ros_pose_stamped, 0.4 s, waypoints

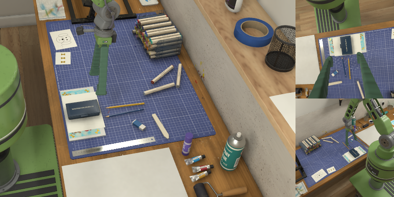R 98 -454 171, -10 12 -99, 99 1 -10, 110. Camera -1093 -233 1306, 66 -24 -71, -27 -96 8
pose: {position: {x: 0.0984, y: -0.4536, z: 0.1714}, orientation: {x: -0.702, y: -0.707, z: -0.006, w: 0.079}}
gripper: {position: 0.1101}

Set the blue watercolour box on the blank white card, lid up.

pose: {position: {x: 0.0975, y: -0.4576, z: 0.1753}, orientation: {x: -0.705, y: -0.705, z: -0.007, w: 0.081}}
